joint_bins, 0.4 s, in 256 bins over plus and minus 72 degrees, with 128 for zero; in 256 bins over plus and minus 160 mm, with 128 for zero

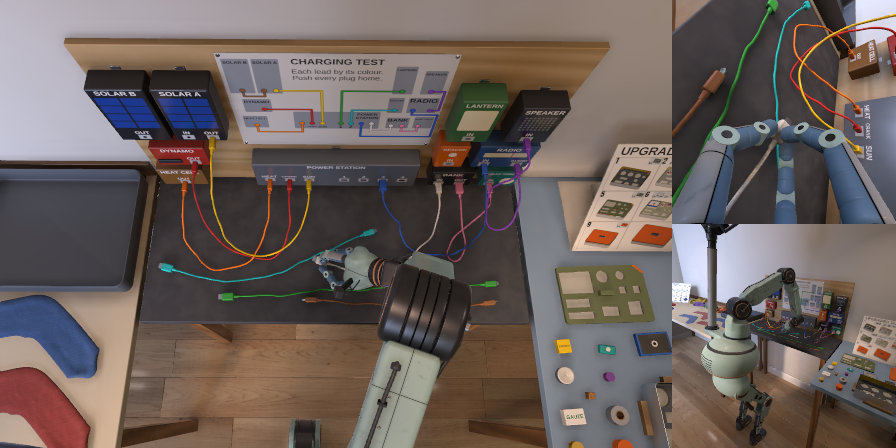R joints 14 48 108 -97 -57 80, 483 77 814, 25 77 -59, 92 1 40, 8, tips 0 -16 146, 3 2 140, -12 10 145. Torso joints 263. Base. Camera 178 31 1877, 35 2 -94, 9 -100 1

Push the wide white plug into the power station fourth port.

130 119 144 156 133 121 0 128 127 128 129 129 128 126 129 129 128 128 128 128
